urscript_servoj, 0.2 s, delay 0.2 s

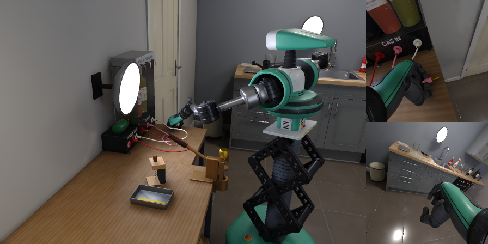R joints 44 104 -47 122 -138 90 -60, 389 -568 200, 24 -26 -94, 1 -96 27, 12, tips 17 28 106, 17 66 107, 7 43 74, -10 40 66, -21 39 59. L joints 66 41 -81 84 30 -59 101, 626 187 -4, 19 -26 -94, -81 -58 0, 0, tips 16 -35 105, 20 -57 106, 6 -43 71, -10 -40 63, -21 -39 57. Torso joints 293. Base. Camera -487 1498 720, 58 -73 -37, -78 -63 2
servoj([0.7681, 1.8072, -0.8289, 2.1241, -2.4142, 1.5635, -1.0462]) # right
rq_move(223) # right
set_thumb([0.017, 0.028, 0.106]) # right
set_index([0.017, 0.066, 0.107]) # right
set_middle([0.007, 0.043, 0.074]) # right
set_ring([-0.010, 0.040, 0.066]) # right
set_little([-0.021, 0.039, 0.059]) # right
servoj([1.1457, 0.7103, -1.4105, 1.4653, 0.5200, -1.0264, 1.7622]) # left
rq_move(255) # left
set_thumb([0.016, -0.035, 0.105]) # left
set_index([0.020, -0.057, 0.106]) # left
set_middle([0.006, -0.043, 0.071]) # left
set_ring([-0.010, -0.040, 0.063]) # left
set_little([-0.021, -0.039, 0.057]) # left
set_torso([0.293])
set_base([0.000, 0.000, 0.0000])

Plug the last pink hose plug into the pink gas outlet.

servoj([0.7682, 1.8082, -0.8294, 2.1247, -2.4139, 1.5629, -1.0456]) # right
rq_move(222) # right
set_thumb([0.017, 0.027, 0.106]) # right
set_middle([0.007, 0.044, 0.074]) # right
set_little([-0.021, 0.039, 0.060]) # right
servoj([1.1684, 0.7387, -1.3871, 1.5260, 0.5444, -1.0856, 1.7548]) # left
rq_move(254) # left
set_thumb([0.020, -0.047, 0.099]) # left
set_index([0.021, -0.044, 0.100]) # left
set_middle([0.006, -0.043, 0.066]) # left
set_ring([-0.010, -0.040, 0.059]) # left
set_little([-0.021, -0.040, 0.053]) # left
set_base([0.000, 0.000, -0.0001])
